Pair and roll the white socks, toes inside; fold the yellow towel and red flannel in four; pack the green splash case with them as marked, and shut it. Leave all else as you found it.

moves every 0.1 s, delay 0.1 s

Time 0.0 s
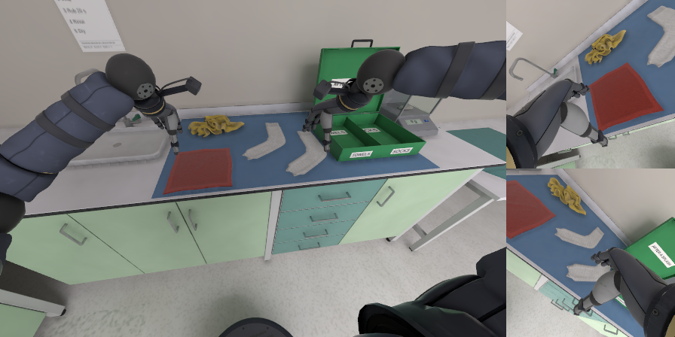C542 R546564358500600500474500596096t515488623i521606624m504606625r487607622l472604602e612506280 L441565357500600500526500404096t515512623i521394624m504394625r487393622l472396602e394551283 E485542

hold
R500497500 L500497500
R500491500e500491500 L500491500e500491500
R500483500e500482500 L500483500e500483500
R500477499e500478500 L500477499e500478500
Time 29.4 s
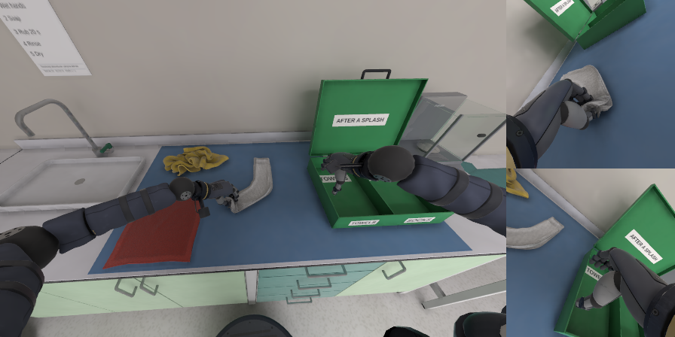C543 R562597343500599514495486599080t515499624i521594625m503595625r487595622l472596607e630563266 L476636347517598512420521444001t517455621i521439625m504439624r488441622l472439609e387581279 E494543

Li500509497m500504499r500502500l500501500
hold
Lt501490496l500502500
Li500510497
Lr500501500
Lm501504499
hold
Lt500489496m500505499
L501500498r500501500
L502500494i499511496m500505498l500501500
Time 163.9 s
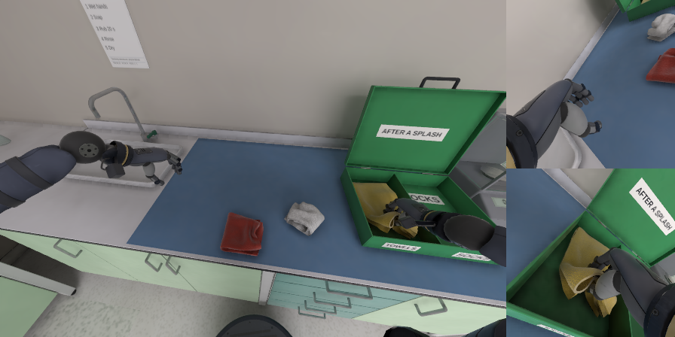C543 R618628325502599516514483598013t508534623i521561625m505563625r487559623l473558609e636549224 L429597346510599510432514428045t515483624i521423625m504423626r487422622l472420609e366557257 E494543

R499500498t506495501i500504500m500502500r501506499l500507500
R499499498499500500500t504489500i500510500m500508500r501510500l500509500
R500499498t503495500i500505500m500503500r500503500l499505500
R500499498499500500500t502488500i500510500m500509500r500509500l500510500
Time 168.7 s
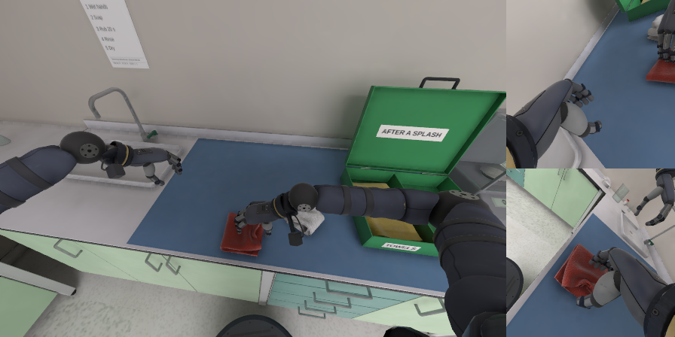C543 R499630313489599501401489512075t515502625i521592626m504592626r487592622l472594608e606575297 L429597346510599510432514428045t515483624i521423625m504423626r487422622l472420609e366557257 E494543

R500511500
R500506499t500501500i500499500m500499500r500499500l500499500
R500504500t500503500r500495500l500496501
R499503500t500501500i500498500m500497500r500497500l500499500
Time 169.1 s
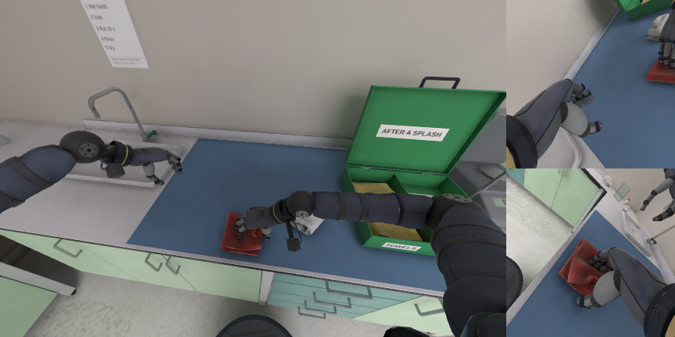C543 R499635313488599502401488512075t515502625i521592626m504592625r487592622l473592608e605577296 L429597346510599510432514428045t515483624i521423625m504423626r487422622l472420609e366557257 E494543

R498503500500500500500t500502500i500499500m500499500r500495500l500499500
R498503500t500509500i500495500m500497500
R498503500499500500500t501517500i500492500m500496500r500497500l499501499
R498503500t501518499i500492500m501495500r500497500l499501499
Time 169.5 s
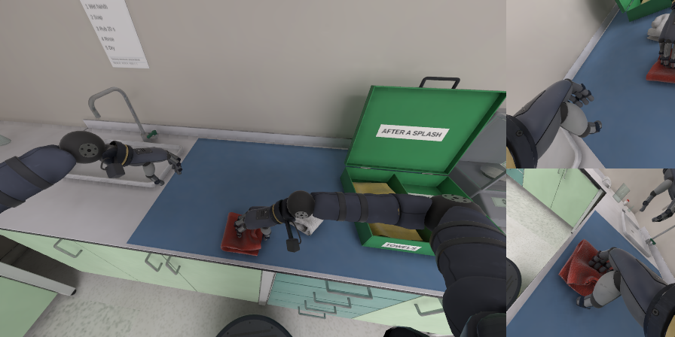C543 R498635313488599502402487512071t515504625i521589626m504589625r487588622l474585610e605578296 L429597346510599510432514428045t515483624i521423625m504423626r487422622l472420609e366557257 E494543

R498503500500500500500t501520498i500488500m501492500r500495500l499499499
R498503500500500501500t501517497i500485499m500489499r500492500l499495499
R499503500t500510498m500490499r500490500l499494498
R500503500499500500500t500502499m500492500r500491500l499495499
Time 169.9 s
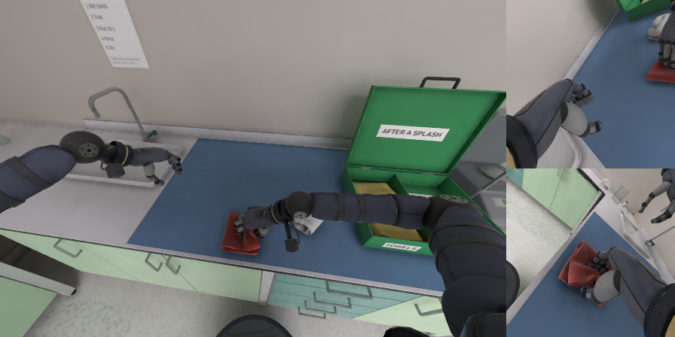C543 R496635313485599502402485512035t516529623i521578625m504580625r487580622l473579611e605578296 L429597346510599510432514428045t515483624i521423625m504423626r487422622l472420609e366557257 E494543

R500503500t499496501i500496500m500496501r500496500l499499499
R500503500500500500500t499491502i500499500r500500499l500501500
R500503500500501501500t499489502i500501500m500500501r500502500l500502499
R499503500t499493501i500499500m500498500r500501500l500500499
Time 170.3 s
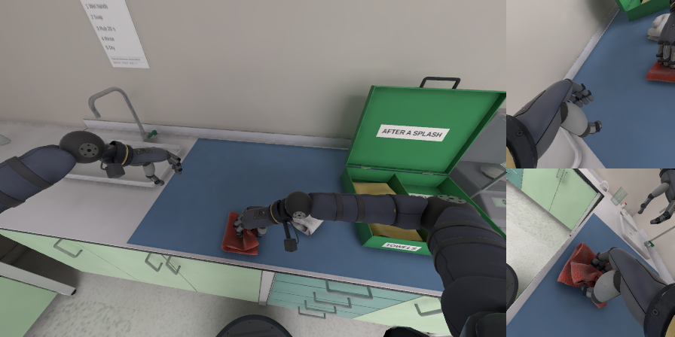C543 R495635313484599502402484511035t516526623i521575625m504576625r487575622l472577610e604579296 L429597346510599510432514428045t515483624i521423625m504423626r487422622l472420609e366557257 E494543

R498503500499500501500r500499500l500499500
R498503500500500501500t500501500i500497500m500496500r500497500l500497500
R498503500500500501500t501508499m500499500r500495500l500495500
R498503500500500502500t501517497i500495499m500498499
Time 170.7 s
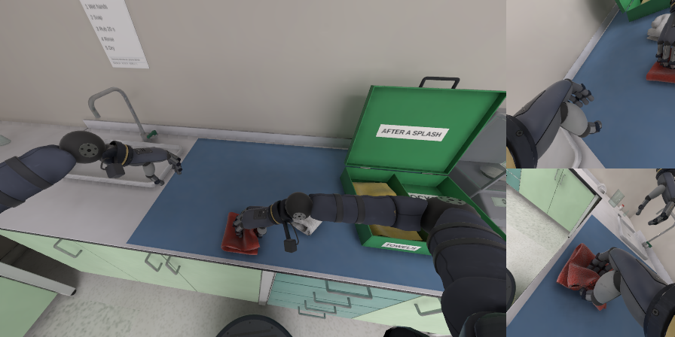C543 R495635314481598503403481512040t515519624i521573625m504574625r487574621l472576609e604579296 L429597346510599510432514428045t515483624i521423625m504423626r487422622l472420609e366557257 E494543

R498503500500500503500t502523494i500491498m500496499r500496500l500497500
R498503500500500503500t501518495m500496499r500496500l500497500
R498503500500500503500t501512497i500492499m500496500l500497500
R498502500500500503500t500507498i500492499m500496500r500497500l500496500
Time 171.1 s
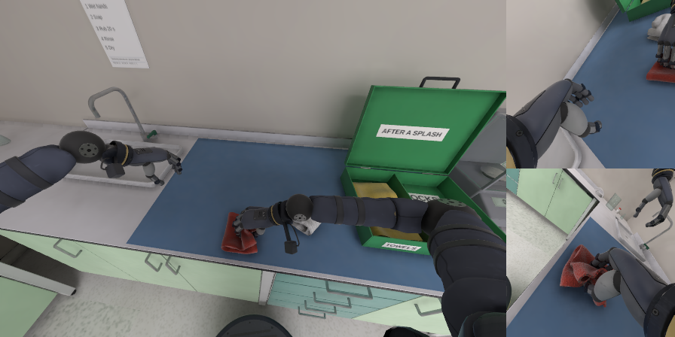C543 R493635314477597503403477512016t516538620i521568624m504569623r487569621l472571609e605580295 L429597346510599510432514428045t515483624i521423625m504423626r487422622l472420609e366557257 E494543

R499502500500500502500t500506499m500496500r500497500
R499503500500500502500t500507498i500492498m500496500r500497500l500497500
R498503500500500502500t500508498r500497500l500497500
Rm501496500r500497500
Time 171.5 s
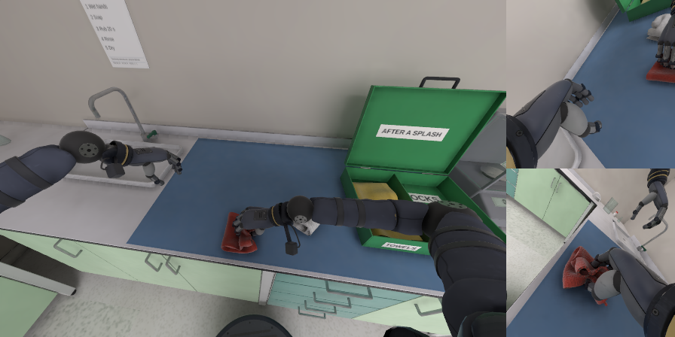C543 R492635314473596504405472511010t517540620i521565624m504566624r487566621l472567609e605581294 L429597346510599510432514428045t515483624i521423625m504423626r487422622l472420609e366557257 E494543

Rt500508498i500492499l500498500
R500502501499500500500t500509497i500492498r500497500l500498500
Ri500491498m500496499
R499503500t500510497r500497500l500498500
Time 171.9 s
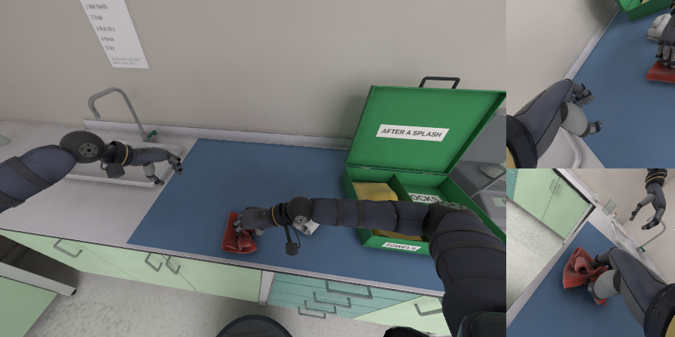C543 R492635314471596504405471512009t517540621i521564625m504565624r487564622l472565609e605581294 L429597346510599510432514428045t515483624i521423625m504423626r487422622l472420609e366557257 E494543

hold
R500503500i499491498m500496499
Rt500510496
Ri499490497m500495499r500498499l500499500
Rt500511496i500490497
Rr500498500
Rr500498500
R500500501
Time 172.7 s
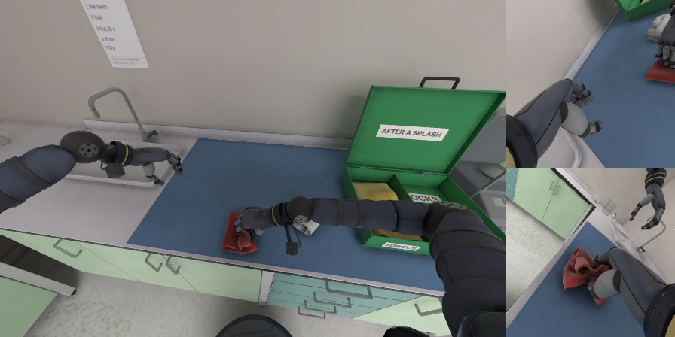C543 R492635314471596504405471511008t517540621i521564625m504564625r487562622l472562609e605581294 L429597346510599510432514428045t515483624i521423625m504423626r487422622l472420609e366557257 E494543

R499495501
R498486501
R497478500
R496475500i499490497m500495498r500499500l500499500
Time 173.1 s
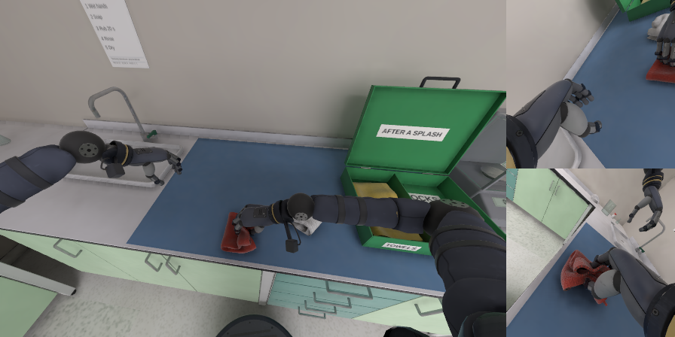C543 R492631314472596503405471512008t517541622i521563625m504563625r487560622l472562609e605580294 L429597345510599510432514428045t515483624i521423625m504423626r487422622l472420609e366557257 E494543

R497475500
R497481500
R498488500
Rt500512495
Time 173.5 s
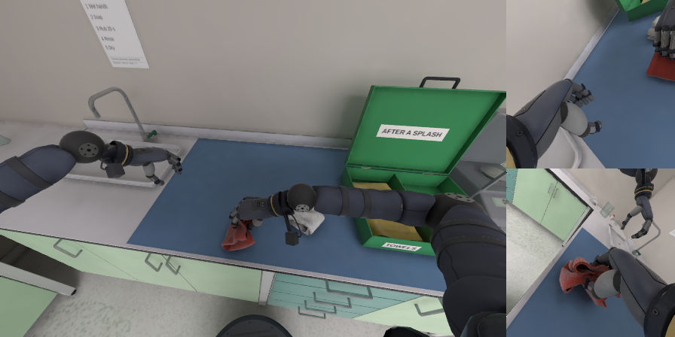C543 R490622314472596503405472512008t517541622i520563625m503563625r487560622l472561609e605577296 L429597346510599510432514428045t515483624i521423625m504423626r487422622l472420609e366557257 E494543

R500498500
hold
Rt500512496
hold
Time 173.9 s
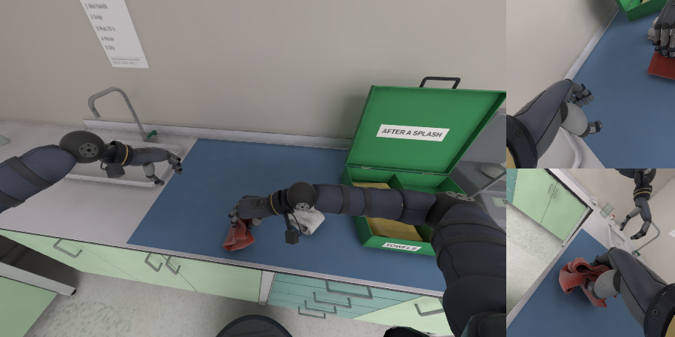C543 R490621314472596503405472512008t517541621i520563625m503563625r487560622l472561609e605576297 L429597346510599510432514428045t515483624i521423625m504423626r487422622l472420609e366557257 E494543

Ri500489497r500499500
Rt500512495m501495498
Rr500498500l500499500
Rm501494498
R500501500501501500500
R499504500502503500500
R498506499502506500500
